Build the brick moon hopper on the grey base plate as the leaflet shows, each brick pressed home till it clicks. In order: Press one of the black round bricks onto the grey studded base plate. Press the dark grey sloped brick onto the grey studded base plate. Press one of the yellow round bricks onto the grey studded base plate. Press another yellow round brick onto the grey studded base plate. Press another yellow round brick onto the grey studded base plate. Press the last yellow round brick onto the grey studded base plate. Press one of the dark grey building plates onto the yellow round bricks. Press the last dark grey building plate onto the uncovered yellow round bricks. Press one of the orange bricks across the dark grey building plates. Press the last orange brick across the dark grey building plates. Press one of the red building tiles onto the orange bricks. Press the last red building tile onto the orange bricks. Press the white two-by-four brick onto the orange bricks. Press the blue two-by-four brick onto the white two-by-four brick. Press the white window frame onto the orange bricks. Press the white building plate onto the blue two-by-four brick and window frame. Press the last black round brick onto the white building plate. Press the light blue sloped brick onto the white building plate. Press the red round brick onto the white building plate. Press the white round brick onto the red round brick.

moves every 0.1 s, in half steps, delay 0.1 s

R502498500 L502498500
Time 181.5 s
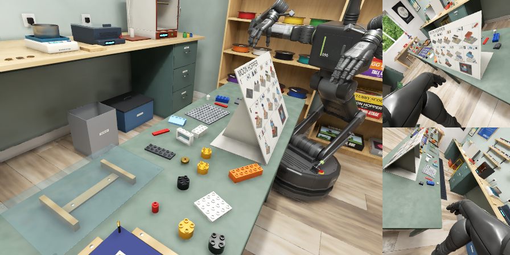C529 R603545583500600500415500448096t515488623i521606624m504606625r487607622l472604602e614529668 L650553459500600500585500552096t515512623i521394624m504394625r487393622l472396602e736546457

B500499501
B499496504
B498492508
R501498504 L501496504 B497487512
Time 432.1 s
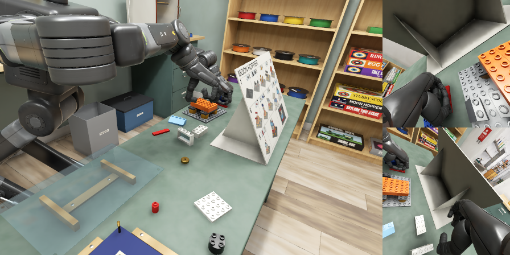C529 R515570413501600499598499518024t517519606i516574608m506543574r490540566l478539559e458520333 L544604493500600500409500542000t517461606i520449607m507456568r490459561l479460555e458546549

L511510498
L527510497t501496499i501502500m500500499r500500499l500499499
L539510498m500500498r500499498l500499498
L535510497t501495499i500502500m500500497
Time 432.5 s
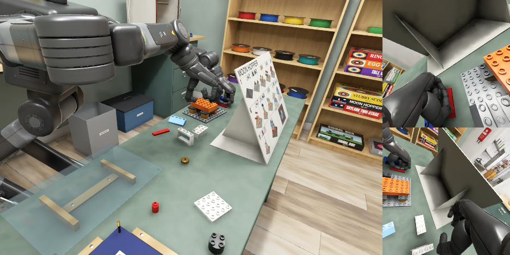C529 R515570413501600499598499518024t517519606i516574608m506543574r490540566l478539559e458520333 L548604493500600499409501542000t517461605i520451606m507456568r490459560l478460555e460547547

L523510498r500499498l500499498
hold
L498498498m500499499
L496488499
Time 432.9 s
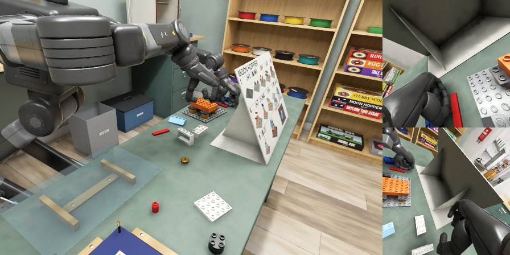C529 R515570413501600499598500518024t517519606i516574608m506543574r490540566l478539559e458520333 L553605493500600500409500542000t518461606i520450607m507456565r490458558l478459552e463547543

L496476499
L498462498t500500499i500498499m500500502r500501501l501501501
L496458497t500507500i499489500m500501506r500500503l501502505
L496470497t500512501i498484500m500501504r500501505l500501503
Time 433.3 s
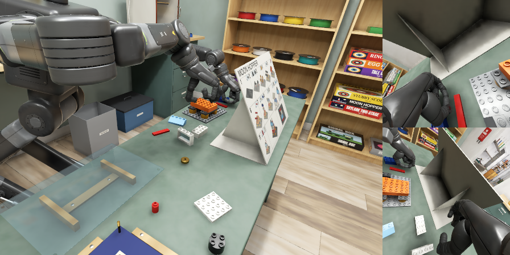C529 R515570413501600499598500518024t517519606i516574608m506543574r490540566l478539559e458520333 L553600493500600500409500542000t517461606i519448607m507455566r490458558l478459553e463546544

Lt500512502i498486501m500501507l501502503
Ll501501503
Lt500503499r500500502
Lt500501499r500500502l500500502
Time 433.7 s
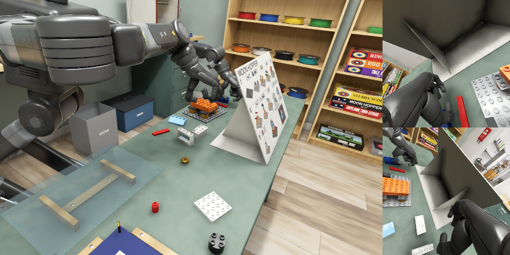C529 R515570413501600499598500518024t517519606i516574608m506543574r490540566l478539559e458520333 L553598493500600500409500542013t517473607i517433608m507457573r490459563l479461558e463544544

L495496497
L495490497r500501501
L496474497500496500500r500501501
L496456497500486500500e507478497
L496450497500472498500
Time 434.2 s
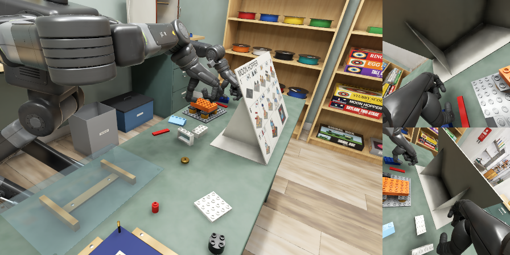C529 R515570413501600499598500518024t517519606i516574608m506543574r490540566l478539559e458520333 L553596493500600500409500541014t518474606i517432608m507457574r490460565l479461559e463544544

L496460497500456500500
L495478497502444500500
L495490497502436500500
L495498497500434500500
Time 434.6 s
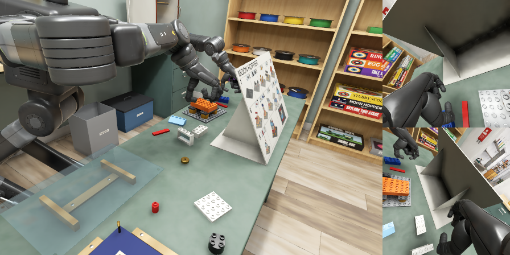C529 R515570413501600499598499518024t517519606i516574608m506543574r490540566l478539559e458520333 L553588493500600500401500514014t518474606i517432608m507457574r490460566l479461559e464539544

L496500497500434500500
L496500497500432500500e525498454
L495500497500432500500
L495500497502434500500
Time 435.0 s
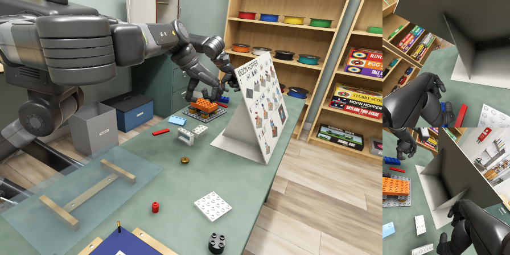C529 R515570413501600499598500518024t517519606i516574608m506543574r490540566l478539559e458520333 L553587493500600500405500468014t518474606i517432608m507457574r490460566l479461559e468538538

L495502497502436500500
L496502497500446500500
L496502499500458500500
L496508499500474500500
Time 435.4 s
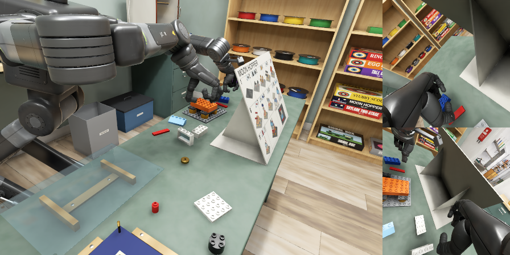C529 R515570413501600499598500518024t517519606i516574608m506543574r490540566l478539559e457520333 L552587493500600500427500431014t518474606i517432608m507457574r490460566l479461559e473539528

L496516499
L496522497e504506491
L496518499
L496508497500500500500
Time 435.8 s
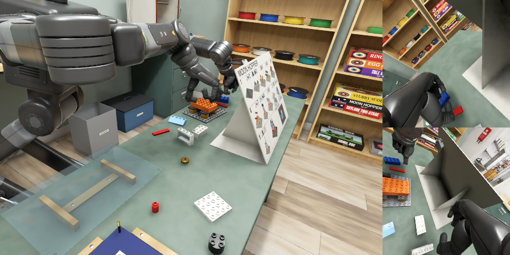C529 R515570413501600499598499518024t517519606i516574608m506543574r490540566l478539559e458520333 L552590493500600500436500423014t518474606i517432608m507457574r490460566l479461559e474540525

L496504497
L496502497
hold
hold
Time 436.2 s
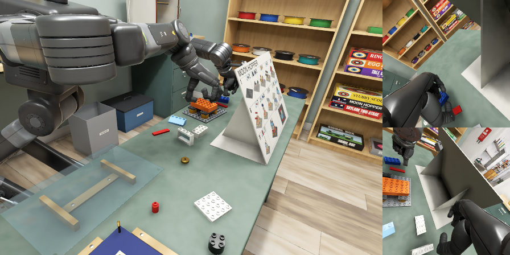C529 R515570413501600499598499518024t517519606i516574608m506543574r490540566l478539559e458520333 L552591493500600500436500423014t518474606i517432608m507457574r490460566l479461559e474540525

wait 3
L496492499t500495500i500505500
L496482499502502500500
L494464499500510500500i501505500
L493452496500520500500t500498500i501505500
L490454498500536500500i501505500
